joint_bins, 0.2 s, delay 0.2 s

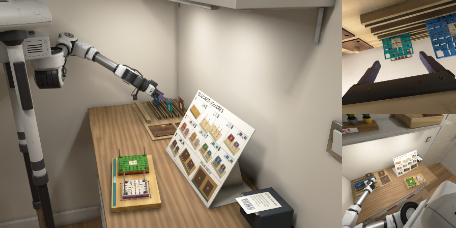R joints -67 103 112 122 152 34 97, 811 32 113, 78 -20 -59, 24 97 0, 104. Torso joints 648. Base. Camera -34 -1385 702, 49 78 -38, 85 -53 0

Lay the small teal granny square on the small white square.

134 124 130 120 129 127 129 240 128 128 128 128
